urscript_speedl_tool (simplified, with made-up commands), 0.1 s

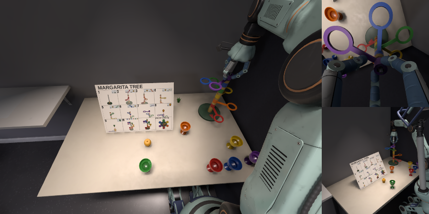R 331 339 465, 1 100 0, 80 -1 60, 29, tips 0 -27 147, 18 10 147, -18 9 146. Base. Camera 666, 0 79 62, 100 0 0

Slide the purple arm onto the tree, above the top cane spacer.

speedl(in_tool([0.000, 0.000, 0.000, 0.00, 0.00, 0.00]), a=5)
rq_move(230)
set_thumb([0.000, 0.000, 0.000])
set_index([0.000, 0.000, 0.000])
set_middle([0.000, 0.000, 0.000])
set_base([0.000, 0.000, 0.00])
